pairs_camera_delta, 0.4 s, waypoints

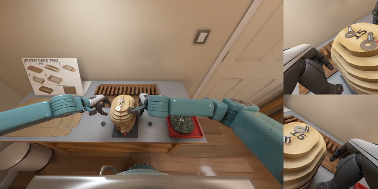R -11 74 522, -25 61 75, -1 -77 63, 40, tips 15 9 124, 15 85 125, 6 44 73. L -194 82 536, 27 63 73, -10 77 -63, 25, tips 15 -18 124, 16 -74 125, 6 -44 70. Base. Head 0 49. Camera 622, 0 -66 -75

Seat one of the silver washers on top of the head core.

R: position x=+8 y=-32 z=-36 rotation rx=+1.6 ry=-7.2 rz=-14.1 grip=+2 thumb thumb_x=+0 thumb_y=-2 thumb_z=+0 index index_x=+0 index_y=+2 index_z=+0 middle middle_x=+0 middle_y=+0 middle_z=+1 | L: position x=-34 y=+7 z=+5 rotation rx=+2.2 ry=+6.5 rz=+14.0 grip=+17 thumb thumb_x=+0 thumb_y=+12 thumb_z=+0 index index_x=-1 index_y=-13 index_z=+1 middle middle_x=+0 middle_y=+0 middle_z=+4 | base forward=+0 left=+1 turn_left=+0.0
